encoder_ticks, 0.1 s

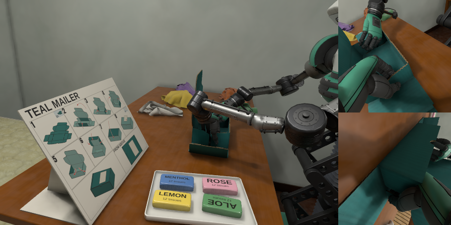R joints 36 46 -52 110 31 -38 -53, 550 -111 24, 80 -15 -58, 5 98 -19, 0, tips 15 38 124, 20 52 124, 5 52 124, -13 50 121, -28 51 110. L joints 58 27 -48 66 92 -92 -64, 498 115 31, -28 0 -96, 9 100 -3, 0, tips 16 -41 123, 21 -54 126, 4 -52 125, -13 -47 122, -27 -50 109. Torso joints 234. Base. Camera 478 1004 434, 23 -92 -32, -96 -26 5
2456,2575,1454,3296,2397,1618,1450,0,15,38,124,20,52,124,5,52,124,-13,50,121,-28,51,110,2708,2359,1505,2803,3091,1002,1325,0,16,-41,123,21,-54,126,4,-52,125,-13,-47,122,-27,-50,109,234,0,0,2048

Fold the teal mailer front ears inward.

2448,2569,1457,3291,2377,1623,1456,0,20,66,111,20,38,117,5,48,122,-12,47,120,-28,52,110,2705,2359,1503,2799,3087,1005,1321,0,16,-47,122,21,-49,124,4,-50,124,-12,-46,121,-28,-51,109,234,0,0,2048
